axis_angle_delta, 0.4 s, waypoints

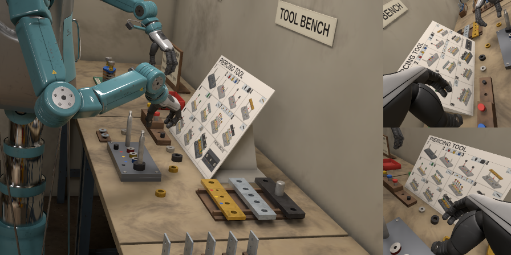R 412 -91 975, -21 39 -90, 89 46 0, 48, tips 15 15 124, 24 78 125, 6 79 126. L 417 309 1051, 0 -1 -100, -80 60 -1, 48, tips 15 -15 124, 24 -79 125, 7 -79 126. Base. Camera 325 -1789 1520, 10 95 -31, 99 -7 12

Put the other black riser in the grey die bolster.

right position: 7.5 9.8 -10.4; rotation: 0.90 0.43 -0.04 1.7; gripper: 4.8; thumb: 0.0 0.0 0.0; index: 0.0 0.0 0.0; middle: 0.0 0.0 0.0
left position: 0.0 0.0 0.0; rotation: -0.78 -0.59 -0.19 0.1; gripper: 4.9; thumb: 0.0 0.0 0.0; index: 0.0 0.0 0.0; middle: 0.0 0.0 0.0
base: 0.0 0.0 0.0
